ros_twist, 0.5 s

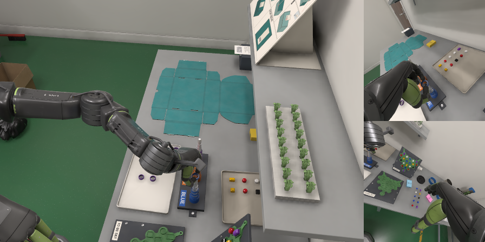R 444 -103 334, 0 0 -100, 100 0 0, 96, tips 15 -12 123, 21 106 124, 4 106 125, -13 107 122, -28 104 102. L 660 281 128, 28 2 -96, -8 -100 -4, 8, tips 18 -29 107, 18 -61 108, 7 -44 69, -10 -41 61, -22 -40 55. Base. Camera 787 -288 913, -21 69 -69, 95 30 1

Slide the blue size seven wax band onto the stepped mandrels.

right_twist: {linear: {x: 0.000, y: 0.000, z: 0.000}, angular: {x: 0.00, y: 0.00, z: 0.00}}
right_gripper: {position: 0.096}
right_thumb: {thumb_x: 0.000, thumb_y: 0.000, thumb_z: 0.000}
right_index: {index_x: 0.000, index_y: 0.000, index_z: 0.000}
right_middle: {middle_x: 0.000, middle_y: 0.000, middle_z: 0.000}
right_ring: {ring_x: 0.000, ring_y: 0.000, ring_z: 0.000}
right_little: {little_x: 0.000, little_y: 0.000, little_z: 0.000}
left_twist: {linear: {x: 0.000, y: 0.001, z: -0.077}, angular: {x: 0.00, y: 0.00, z: 0.00}}
left_gripper: {position: 0.000}
left_thumb: {thumb_x: 0.000, thumb_y: 0.000, thumb_z: 0.000}
left_index: {index_x: 0.000, index_y: 0.000, index_z: 0.000}
left_middle: {middle_x: 0.000, middle_y: 0.000, middle_z: 0.000}
left_ring: {ring_x: 0.000, ring_y: 0.000, ring_z: 0.000}
left_little: {little_x: 0.000, little_y: 0.000, little_z: 0.000}
cmd_vel: {linear: {x: 0.000, y: 0.000}, angular: {z: 0.000}}
